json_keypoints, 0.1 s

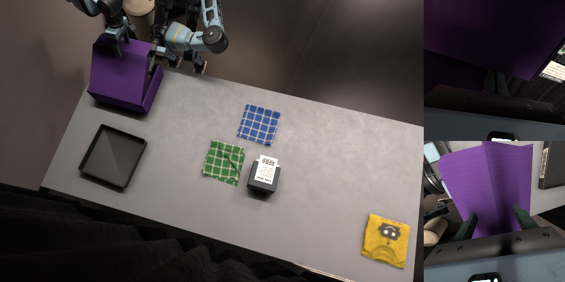R 533 7 1036, 24 1 -97, 97 0 24, 78. L 560 112 938, 100 10 0, -9 98 -15, 2. Base. Camera 1167 643 2142, -28 -12 -95, -28 96 -4
{"right": {"points": [504.1, 6.5, 1152.6, 485.2, 7.3, 1024.3, 580.8, 7.7, 1048.0]}, "left": {"points": [441.0, 100.8, 937.6, 559.4, 123.2, 936.6, 561.5, 101.4, 939.8]}, "base": [0.0, 0.0, 0.000]}

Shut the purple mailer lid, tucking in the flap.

{"right": {"points": [507.5, 5.5, 1144.4, 484.9, 6.3, 1016.6, 581.7, 6.7, 1037.9]}, "left": {"points": [442.5, 101.0, 941.1, 560.8, 123.5, 937.4, 562.9, 103.0, 940.3]}, "base": [0.1, 0.0, 0.000]}
